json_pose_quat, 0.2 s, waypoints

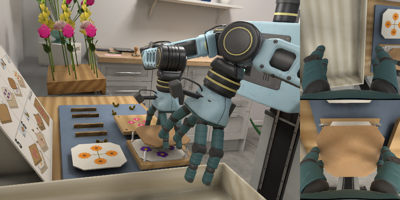R 387 -18 71, 0 0 -100, 1 -100 0, 112, tips 19 -75 126, 19 76 125, -19 76 125, -19 -75 125. L 447 224 147, 30 -12 -94, -1 -99 12, 112, tips 19 66 131, 19 -66 131, -19 -66 131, -19 66 131. Base. Camera 674 623 376, -34 -90 -28, -94 33 9
{"right": {"position": [0.387, -0.018, 0.071], "rotation": [0.000, -1.000, -0.003, 0.001], "gripper": 0.112, "thumb": [0.019, -0.075, 0.126], "index": [0.019, 0.076, 0.125], "middle": [-0.019, 0.076, 0.125], "ring": [-0.019, -0.075, 0.125]}, "left": {"position": [0.447, 0.224, 0.147], "rotation": [0.063, 0.986, 0.003, 0.154], "gripper": 0.112, "thumb": [0.019, 0.066, 0.131], "index": [0.019, -0.066, 0.131], "middle": [-0.019, -0.066, 0.131], "ring": [-0.019, 0.066, 0.131]}, "base": [0.000, 0.000, 0.000]}

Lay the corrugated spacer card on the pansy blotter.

{"right": {"position": [0.395, -0.018, 0.053], "rotation": [0.001, -1.000, -0.004, 0.001], "thumb": [0.019, -0.070, 0.128], "index": [0.019, 0.070, 0.128], "middle": [-0.019, 0.069, 0.128], "ring": [-0.019, -0.070, 0.128]}, "left": {"rotation": [0.062, 0.986, 0.002, 0.154]}}
